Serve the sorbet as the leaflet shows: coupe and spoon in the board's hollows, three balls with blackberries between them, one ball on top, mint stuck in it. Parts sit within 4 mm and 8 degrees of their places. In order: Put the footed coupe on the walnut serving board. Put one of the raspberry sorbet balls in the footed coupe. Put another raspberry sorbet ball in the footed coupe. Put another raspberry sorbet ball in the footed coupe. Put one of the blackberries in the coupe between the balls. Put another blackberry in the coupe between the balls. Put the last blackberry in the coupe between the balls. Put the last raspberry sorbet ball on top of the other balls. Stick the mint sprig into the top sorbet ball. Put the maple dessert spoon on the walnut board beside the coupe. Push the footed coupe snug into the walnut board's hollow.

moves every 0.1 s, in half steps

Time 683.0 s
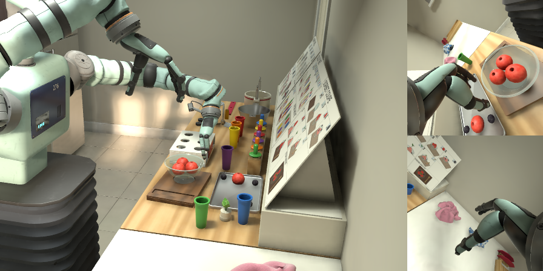C521 R480557455500600500598500481081t513490603i518589604m503590605e400547423 L509645589507600499514500599034t512493604i512429605m505464562e452598655

L581526529498500486500
L564538524500500488500
L545544516501498490500
L521544509
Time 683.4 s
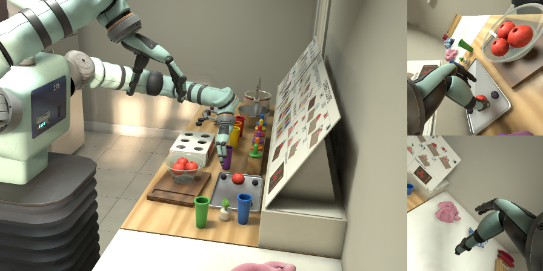C521 R480557455500600500598500482081t513490603i518589604m503590605e400547423 L522654594513599498514500599034t512493604i512429605m505464563e457604648

L505540503e503516490
L498524500
L498506500
hold
hold
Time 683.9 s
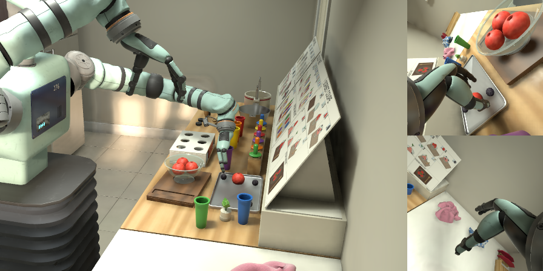C521 R480557455500600500598500482081t513490603i518589604m503590605e400547423 L523658594514599498513500599034t512493604i512429605m505464563e457606647

L496506501t500497500i500503500
L494514503t500491500i500508500
L496518501t500498500i500502500
L498518500t501494500i501505500m500500499
